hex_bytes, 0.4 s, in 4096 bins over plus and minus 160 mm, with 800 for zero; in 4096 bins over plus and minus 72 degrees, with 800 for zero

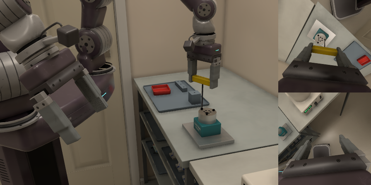R -109 223 433, 48 87 -10, -34 8 -94, 94. L 183 312 822, -1 100 0, -62 0 78, 75. Base. Camera 503, -3 38 92, 100 7 0

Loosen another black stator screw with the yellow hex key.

80080080080080080000080480F7FB7F480CDB04EF800800800
